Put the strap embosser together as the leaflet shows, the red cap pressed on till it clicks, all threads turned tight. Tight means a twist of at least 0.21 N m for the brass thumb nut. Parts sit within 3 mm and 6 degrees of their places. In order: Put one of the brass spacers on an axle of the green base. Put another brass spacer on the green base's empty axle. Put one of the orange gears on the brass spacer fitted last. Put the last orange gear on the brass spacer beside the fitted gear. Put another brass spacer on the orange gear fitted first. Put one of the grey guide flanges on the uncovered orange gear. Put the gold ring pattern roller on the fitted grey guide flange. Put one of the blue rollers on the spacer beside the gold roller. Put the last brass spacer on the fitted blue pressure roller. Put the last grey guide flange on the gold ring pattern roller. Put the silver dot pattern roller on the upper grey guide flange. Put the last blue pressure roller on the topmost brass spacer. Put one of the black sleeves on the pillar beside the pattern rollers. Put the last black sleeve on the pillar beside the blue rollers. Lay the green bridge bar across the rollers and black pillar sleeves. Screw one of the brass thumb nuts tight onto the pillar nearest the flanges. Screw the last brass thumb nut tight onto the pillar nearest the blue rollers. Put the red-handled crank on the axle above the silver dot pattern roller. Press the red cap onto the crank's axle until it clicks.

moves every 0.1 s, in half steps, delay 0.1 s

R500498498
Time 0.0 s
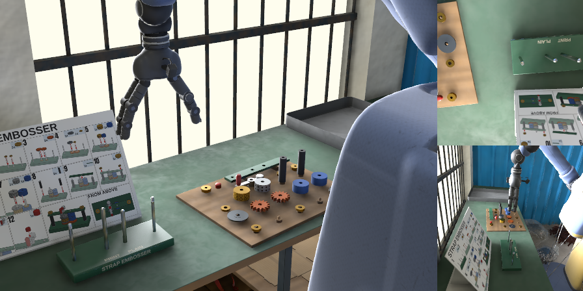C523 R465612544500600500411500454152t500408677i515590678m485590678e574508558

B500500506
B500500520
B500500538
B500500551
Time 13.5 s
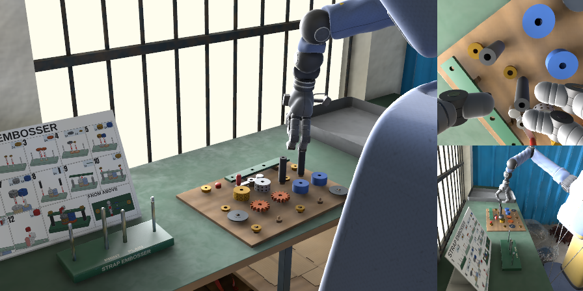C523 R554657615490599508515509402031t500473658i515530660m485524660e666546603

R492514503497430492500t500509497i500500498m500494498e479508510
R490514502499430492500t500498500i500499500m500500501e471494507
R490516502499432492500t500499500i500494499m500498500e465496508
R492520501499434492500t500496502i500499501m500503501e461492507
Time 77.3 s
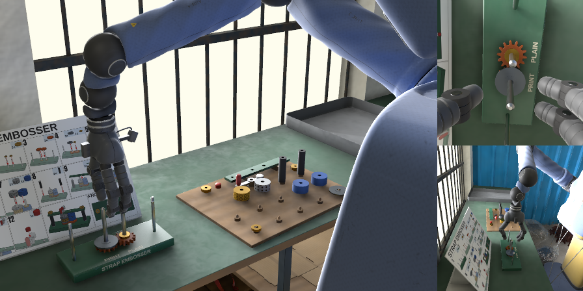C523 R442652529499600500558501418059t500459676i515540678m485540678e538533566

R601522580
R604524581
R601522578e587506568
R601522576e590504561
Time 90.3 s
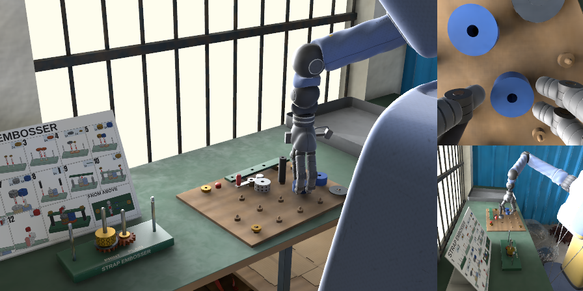C523 R558679597500600500510500400054t500461677i515537678m485537678e658557609

R500496498
hold
Rt500504500i500496500m500495500
Rt500505500i500495500m500494500
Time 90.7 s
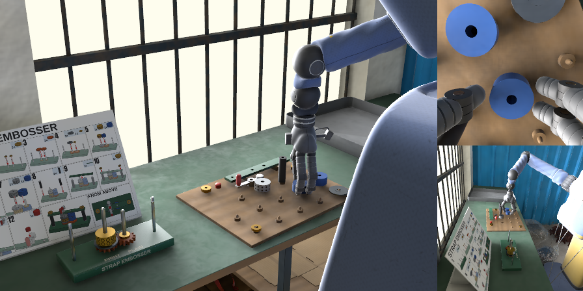C523 R558679597500600500510500400050t500463677i515536678m485535678e658557609

Rt500505500i500495500
Rt500505500i500495500m500494500
Rt500505500i500495500m500494500
Rt500505500i500495500m500494500
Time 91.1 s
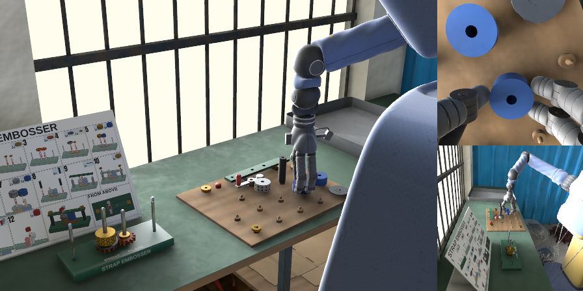C523 R558679597500600500510500400040t500468677i515530679m485529679e659557609

Rt500501500i500499500m500498500
Rt500505499i500497499m500496499
Rt500509497i500494498m500493497
Rt500512496i500492497m500490496
R499496496i500492498m500491497
R499484496i500492498m500490498
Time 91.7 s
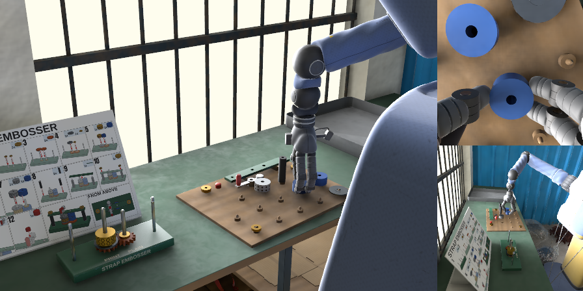C523 R558679597500600500510500400038t500469676i515529678m485529678e658557609

R499470496t500511497
R493452493500498500500
R481438487
R450438470500494500500e455460496
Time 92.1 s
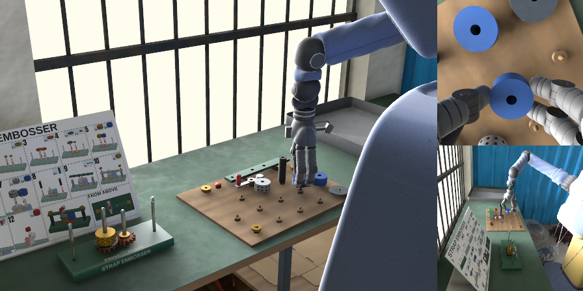C523 R556669595500600500511500401037t500469676i515529678m485529678e659553608

R418446451500490500500e417452500
R396458439500486500500e391454501
R391470436500486500500e382466500
R391476434500486500500e380474497
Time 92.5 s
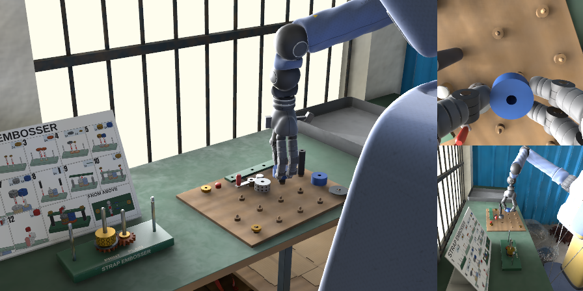C523 R537662585500600500519500402037t500469676i515529678m485529678e636543607

R393476433500486500500e383476492
R391474432498486502500e384478486
R391474434498486502500e389480481
R391476434500486502500e388482477
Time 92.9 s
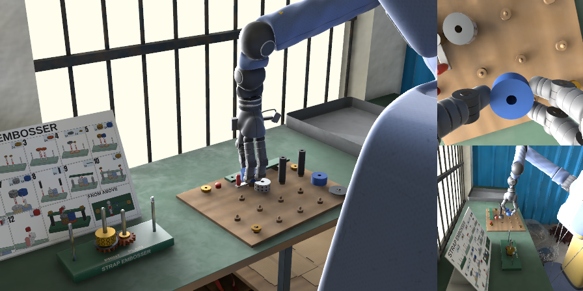C523 R511657569501600500531500405037t500469676i515529678m485529678e610536604

R391476432500486502500e387486471
R389474434500486502500e391486466
R391476434498486500500e392490462
R391476434500486500500e395490457
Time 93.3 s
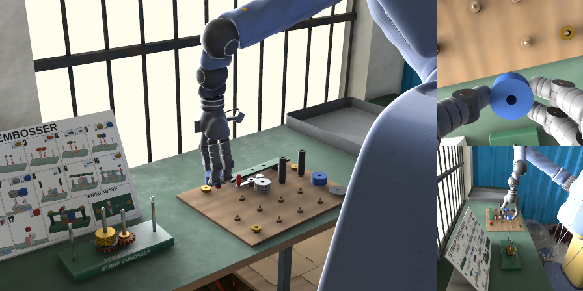C523 R490652557501600500539500408037t500469676i515529678m485529678e585532596

R391476432500486502500e396492451
R389474432500486502500e399492447
R391476434500486502500e401494442
R391476434500486502500e404494438
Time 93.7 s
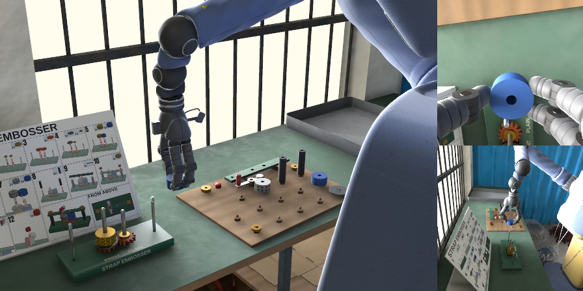C523 R467648543501600500548500413037t500469676i515529678m485529678e562530583

R393478433500486502500e407496433
R398490439500486502500e411504434
R409506445500488502500
R443526463
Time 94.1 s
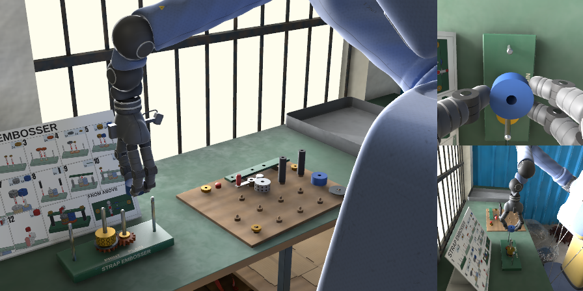C523 R445646531501600500557499418037t500469676i515529678m485529678e543530569

R475536482500498502500
R495526497
hold
hold
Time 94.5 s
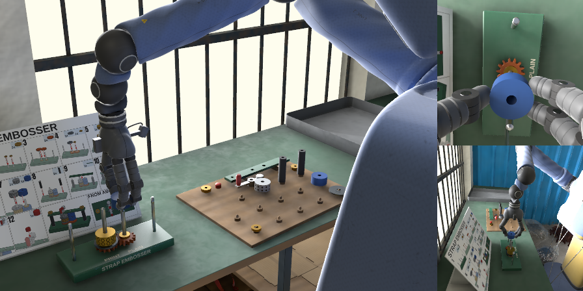C523 R442652529500600500558500418037t500469676i515529678m485529678e539533568

hold
hold
hold
R502498498
R502500498
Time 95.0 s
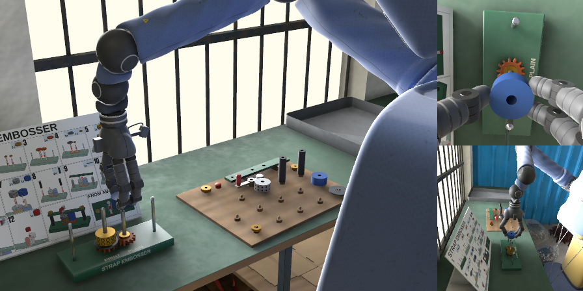C523 R442652529500600500558500418037t500469676i515529678m485529678e539533568

hold
hold
hold
R501510496
R501526494
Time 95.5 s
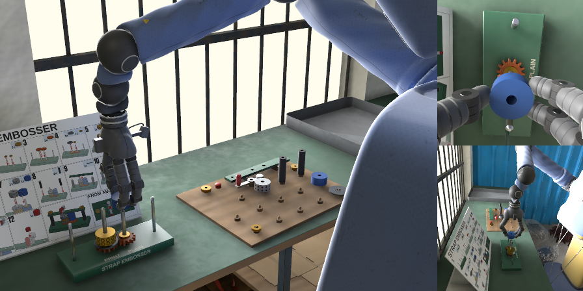C523 R442653529500600500558500418037t500469676i515529678m485529678e539534568

R499538496
R499542496
R500556498
R502566498e483540507
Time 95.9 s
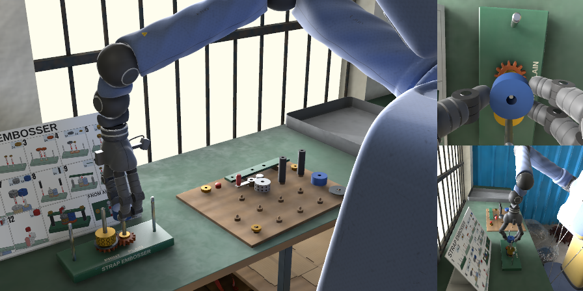C523 R442662528500600500558500418037t500469676i515529678m485529678e536540570

R501558496
R501534496
R502516498
hold
